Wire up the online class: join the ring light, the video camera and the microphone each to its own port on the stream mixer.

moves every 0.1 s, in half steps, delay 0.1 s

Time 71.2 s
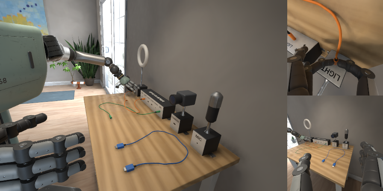C520 R461537300563507577578496437126t500425645i523574647m500574647r477574647e358578251 L482596527568573491463544582005t500514629i523423645m500491631r477422645e364526507

L511496505
hold
L511494505
L500498500
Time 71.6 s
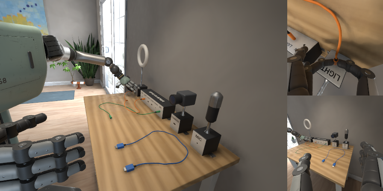C520 R461537300563507577578496437126t500425645i523574647m500574647r477574647e358578251 L483596527568573491463544582005t500513629i523423645m500490631r477422645e365526507

hold
hold
hold
hold
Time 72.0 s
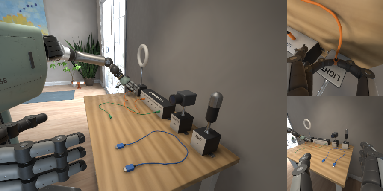C520 R461537300563507577578496437126t500425645i523574647m500574647r477574647e358578251 L483596527568573491463544582005t500513629i523423645m500491631r477422645e364526507

hold
L499496498t500486490m500523484
Lt500499499m500503499
Lt500501500m500500501
Lm500499500
